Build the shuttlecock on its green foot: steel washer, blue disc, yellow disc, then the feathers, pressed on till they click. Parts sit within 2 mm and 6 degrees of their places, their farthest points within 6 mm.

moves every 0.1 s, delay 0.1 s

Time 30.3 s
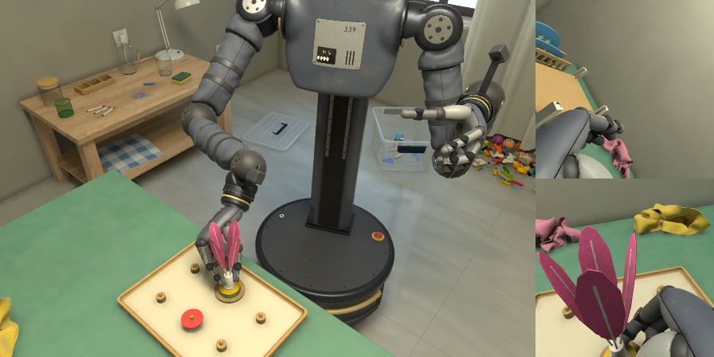C537 R479662381527574438408501461003t516533624i516558625m507545563r490543556l478542551e454640492 L563591396404495473473494596096t515512623i521394624m504394625r487393622l472396602e618659475

R500514500
R500517500
R500520500
R500523500
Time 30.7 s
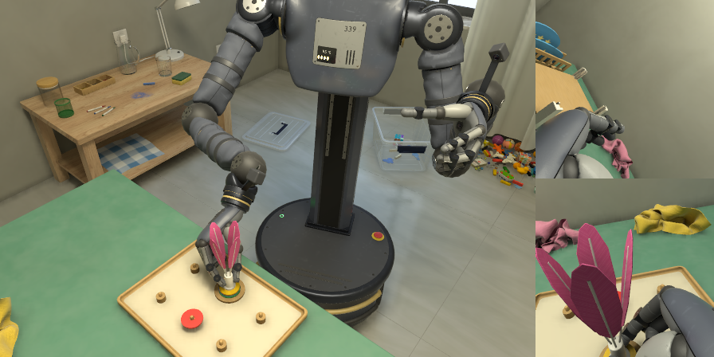C537 R479663381527573437408500460003t518534624i516558625m507545563r490543556l478542551e454640493 L563590396404495473473494596096t515512623i521394624m504394625r487393622l472396602e618659475

R500521499
R500521499
R501520500
hold
hold
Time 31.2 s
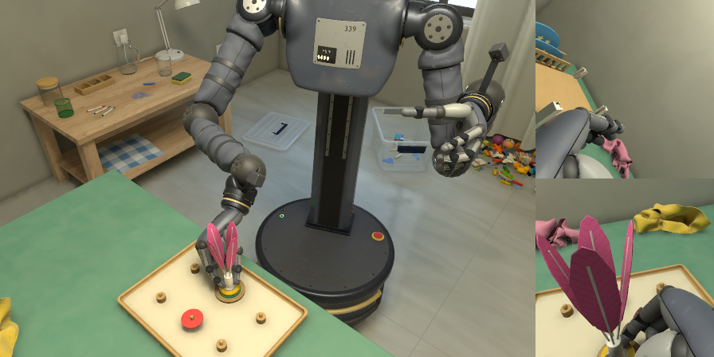C537 R479664381527572436408499461003t521533624i516557625m507545563r490543556l478542551e454641493 L563590397404495473473495596096t515512623i521394624m504394625r487393622l472396602e618660475

R501514500
R500509500
R500505500
R500501500
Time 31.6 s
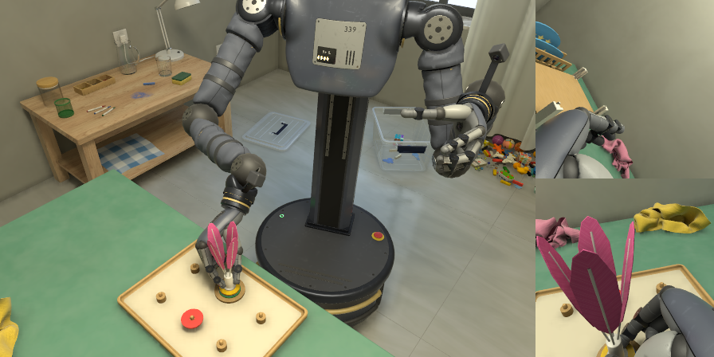C537 R479664381527574438408500461003t521533624i516557625m507545563r490543556l478542551e454641493 L563591396404495473473494596096t515512623i521394624m504394625r487393622l472396602e618660475

R500498499
R500497499
hold
Rt499524490i504477489
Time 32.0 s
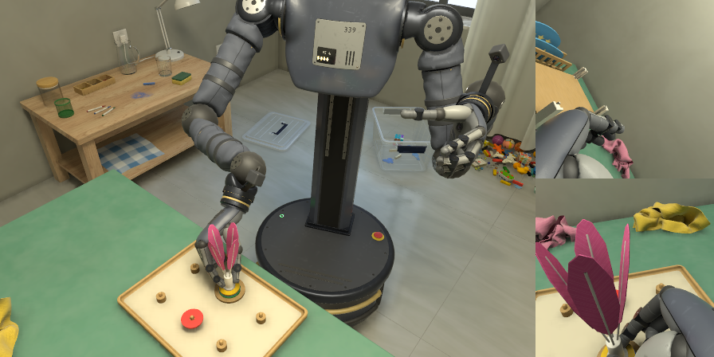C537 R479663381527574439408501461003t519533624i516558625m507545563r490543556l478542551e454641493 L563591396404496473473494596096t515512623i521394624m504394625r487393622l472396602e618660475

Rt499515495i503484494l500500499
Rt499511496i502488495
hold
Rt500512496
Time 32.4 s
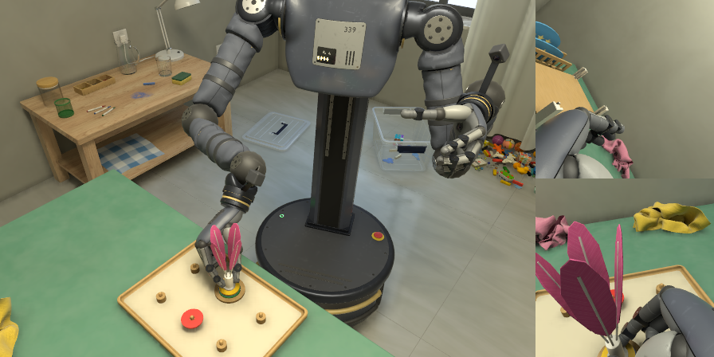C537 R479663381527574439408501461004t518533624i516558625m507545563r490543556l478542550e454640492 L563591396404496473473494596096t515512623i521394624m504394625r487393622l472396602e618659475

hold
hold
hold
R500501500t501508498i501492498
R500502500t500502500i500498500
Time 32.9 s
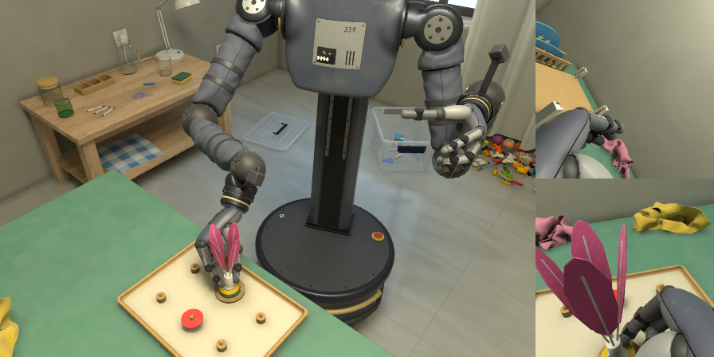C537 R479663381527574439408501461004t518532624i516558625m507545563r489543556l478542550e454640492 L563591396404496473473494596096t515512623i521394624m504394625r487393622l472396602e618659475

R500501501t500499500i500501500
R499498503t500498500i500502500
R498494505t500497499i500503499e493496502
R497488509t500495500i500506500m500500501r500500501l500500501
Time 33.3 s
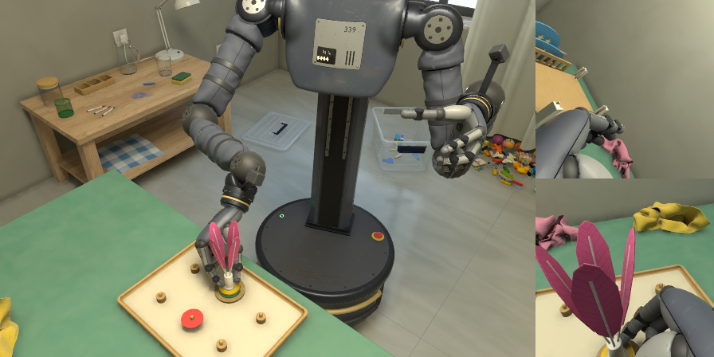C537 R479663382527574439408501461007t518530624i516560625m507545563r489543556l478542550e454641493 L563591396404496473473494596096t515512623i521394624m504394625r487393622l472396602e618659475

R496484513t498487500i499515500m500499505r500498504l501498503
R497482518t498480500i499522500m500499504r500499503l501498505
R498480521t498475500i500526500m500498508r500498506l501497504
R499479524t499479500i500521500m499500506r500500504l501499505
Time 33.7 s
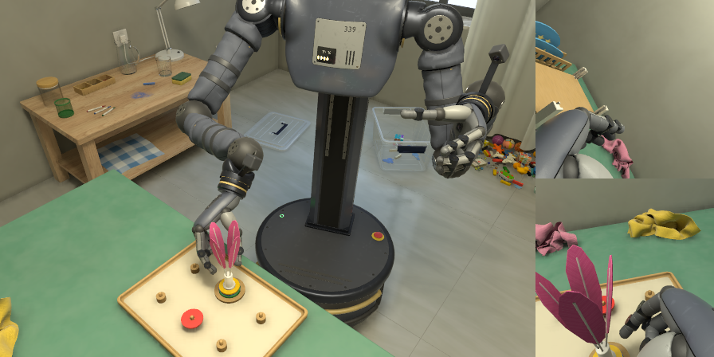C537 R478656387527574439408501461026t517518624i515574625m507544566r490541559l478540553e450639496 L563591396404496473473494596096t515512623i521394624m504394625r487393622l472396602e618659475

R499480524m499500506r500500504
R499482523t499495500r500500502l500501503
R500484521m500500502r500500502l500500502e489496508
R501486518i500501500
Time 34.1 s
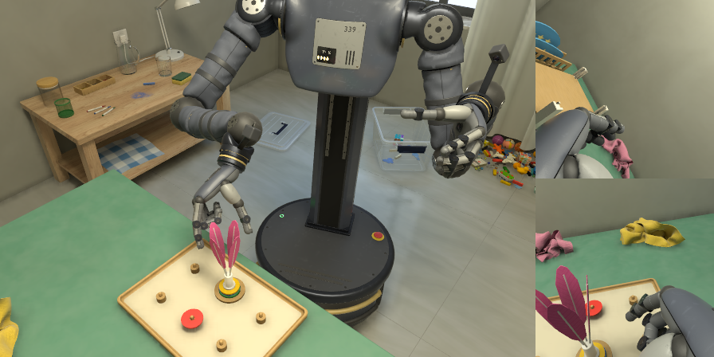C537 R477648398527574439408501461057t516498624i515595625m506543573r490541564l479539558e445639500 L563591396404496473473494596096t515512623i521394624m504394625r487393622l472396602e618659475

R500487516r500500502
R500489514r500499501
R500491511
hold
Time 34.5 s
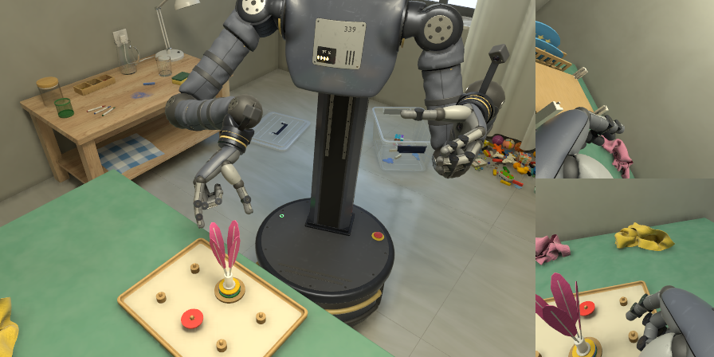C537 R477642405527574439408501461057t515498625i515596625m506543574r490541566l478539559e442638503 L563591396404496473473494596096t515512623i521394624m504394625r487393622l472396602e618659475

R500499501
R500500500
hold
hold
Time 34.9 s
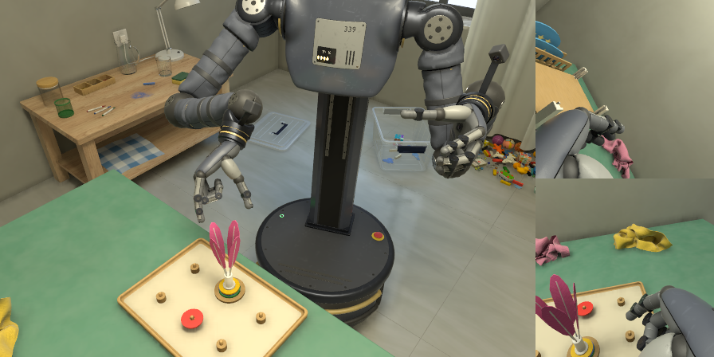C537 R477641407527574439408501461057t515498625i515596625m506543574r490540566l478539559e441638504 L563591396404496473473494596096t515512623i521394624m504394625r487393622l472396602e618659475

hold
hold
hold
hold
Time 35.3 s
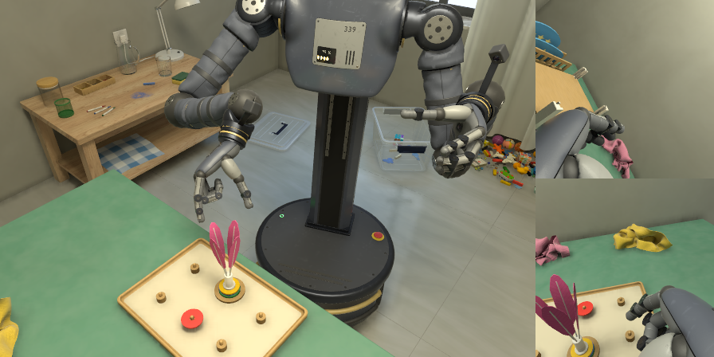C537 R477641407527574439408501461057t515498625i515596625m506543574r490540566l478539559e441638504 L563591396404496473473494596096t515512623i521394624m504394625r487393622l472396602e618659475

hold
hold
hold
hold
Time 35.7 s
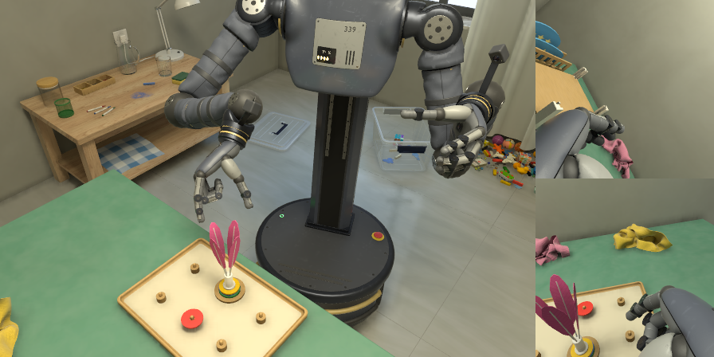C537 R477641407527574439408501461057t515498625i515596625m506543574r490540566l478539559e441638504 L563591396404496473473494596096t515512623i521394624m504394625r487393622l472396602e618659475

done
